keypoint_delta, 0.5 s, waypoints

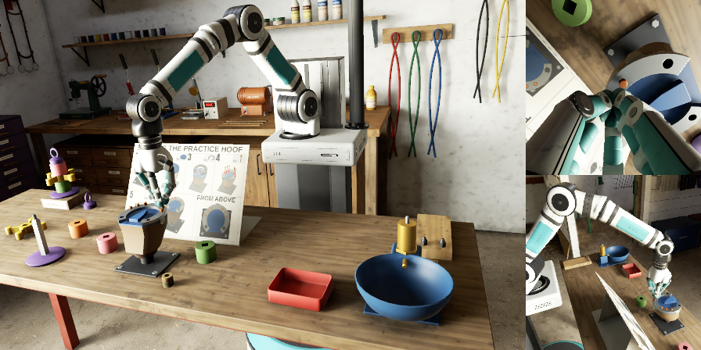R -317 419 1063, 0 100 1, -95 0 31, 4, tips 0 -11 149, 10 -4 152, 5 7 151, -7 9 152, -10 -3 151. Base. Camera 596, -3 33 94, 100 9 0

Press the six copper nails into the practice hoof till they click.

R501517502494499499503499496t500511495i488505490m491487493r508489490l513505492 B500500500
